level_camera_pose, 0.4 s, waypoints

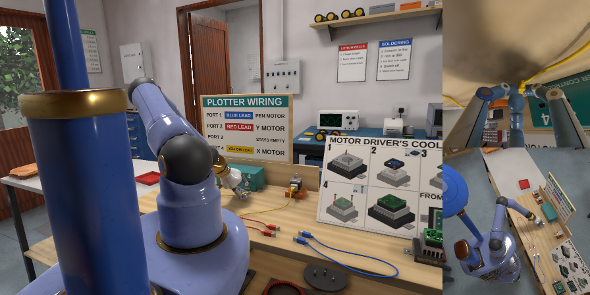R 73 466 1074, 54 77 34, 3 -43 90, 13, tips 0 -4 141, 9 16 144, 18 -10 95. Base. Camera 485, -1 24 97, 100 6 0
R518616518554577534503457590013t500500500i500500500m500500500 B500500500

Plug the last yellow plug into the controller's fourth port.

R518616518554577534503457590000t500515488i489479490
